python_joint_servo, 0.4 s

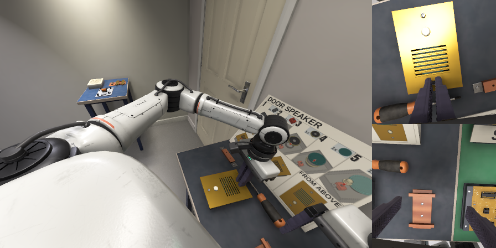R joints 96 36 -91 127 96 -89 -58, 325 -107 129, 0 0 -100, -51 -86 0, 128. L joints 87 27 -95 98 88 -86 -139, 441 93 53, -3 2 -100, 51 86 0, 7. Torso joints 379. Base. Camera 128 63 518, 53 57 -62, 73 -68 0
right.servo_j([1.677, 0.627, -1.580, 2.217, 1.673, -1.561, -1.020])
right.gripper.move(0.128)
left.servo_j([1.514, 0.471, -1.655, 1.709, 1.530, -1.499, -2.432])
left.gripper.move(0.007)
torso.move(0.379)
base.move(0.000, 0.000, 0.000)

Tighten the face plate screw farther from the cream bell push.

right.servo_j([1.674, 0.627, -1.583, 2.218, 1.669, -1.560, -1.019])
left.servo_j([1.513, 0.470, -1.657, 1.707, 1.531, -1.497, -2.922])
left.gripper.move(0.005)
torso.move(0.380)
